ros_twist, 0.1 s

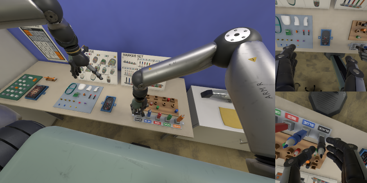R 392 61 120, 0 0 -100, -46 89 0, 29, tips 0 -24 145, 23 22 146, 0 22 146, -23 22 147. L 447 378 329, 0 0 -100, 0 -100 0, 126, tips 0 76 145, 23 -74 147, 0 -74 147, -23 -74 147. Base. Camera 126 18 709, 57 12 -81, 21 -98 0

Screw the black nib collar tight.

right_twist: {linear: {x: 0.000, y: 0.000, z: 0.000}, angular: {x: -0.02, y: 0.03, z: 2.04}}
right_gripper: {position: 0.029}
right_thumb: {thumb_x: 0.000, thumb_y: 0.000, thumb_z: 0.000}
right_index: {index_x: 0.000, index_y: 0.000, index_z: 0.000}
right_middle: {middle_x: 0.000, middle_y: 0.000, middle_z: 0.000}
right_ring: {ring_x: 0.000, ring_y: 0.000, ring_z: 0.000}
left_twist: {linear: {x: 0.000, y: 0.000, z: 0.000}, angular: {x: 0.00, y: 0.00, z: 0.00}}
left_gripper: {position: 0.126}
left_thumb: {thumb_x: 0.000, thumb_y: 0.000, thumb_z: 0.000}
left_index: {index_x: 0.000, index_y: 0.000, index_z: 0.000}
left_middle: {middle_x: 0.000, middle_y: 0.000, middle_z: 0.000}
left_ring: {ring_x: 0.000, ring_y: 0.000, ring_z: 0.000}
cmd_vel: {linear: {x: 0.000, y: 0.000}, angular: {z: 0.00}}
